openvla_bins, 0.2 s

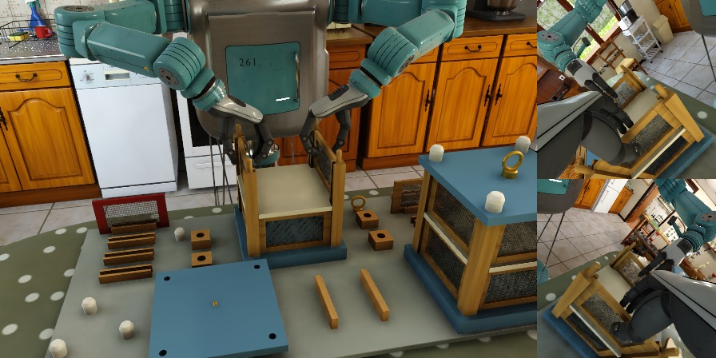R -46 -45 864, 4 89 45, 97 -15 20, 28, tips 15 25 125, 21 68 125, 4 68 125. L 115 -62 884, -3 89 46, 99 -2 10, 28, tips 15 -26 124, 21 -68 125, 4 -69 125. Base. Camera 591, -3 -88 -48

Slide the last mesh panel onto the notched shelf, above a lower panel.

128 122 125 128 128 128 75 128 128 128 128 128 128 128 128 128 128 121 124 128 128 128 76 128 128 128 128 128 128 128 128 128 128 128 128
